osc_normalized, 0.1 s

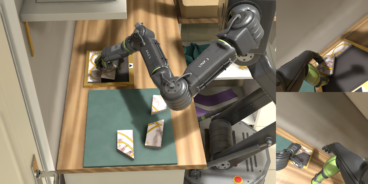R 425 18 366, 0 0 -100, 100 0 0, 96, tips 15 -12 123, 21 106 124, 4 106 125, -13 107 122, -28 104 102. L 528 138 49, 19 -1 -98, -98 -4 -19, 49, tips 15 -14 124, 23 -78 125, 7 -77 125, -10 -43 56, -22 -42 51. Base. Camera 288 1382 1085, 7 -73 -68, -100 -9 -1

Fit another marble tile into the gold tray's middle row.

[-0.001, -0.002, 0.000, 0.000, 0.000, 0.000, -1.00, 0.000, 0.000, 0.000, 0.000, 0.000, 0.000, 0.000, 0.000, 0.000, 0.000, 0.000, 0.000, 0.000, 0.000, 0.000, 0.005, -0.006, -0.007, 0.007, 0.001, 0.031, 0.28, 0.000, 0.000, 0.000, 0.000, 0.000, 0.000, 0.000, 0.000, 0.000, 0.000, 0.000, 0.000, 0.000, 0.000, 0.000, 0.000, 0.000, 0.000]
